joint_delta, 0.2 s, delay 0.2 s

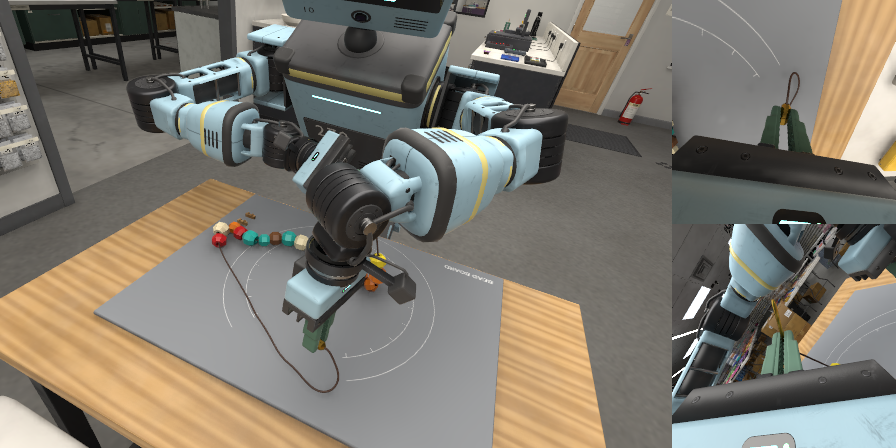R joints 115 21 -91 116 -12 -22 -47, 455 167 200, 28 96 1, 74 -21 -64, 4. L joints 134 25 -107 65 105 -79 117, 660 189 70, 6 -5 -100, 98 -17 7, 12. Torso joints 326. Base. Camera 961 307 475, -78 -29 -56, -42 90 11

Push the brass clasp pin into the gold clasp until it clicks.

R498500500499498500500497 L544674564739462578257488 T501 B500500500
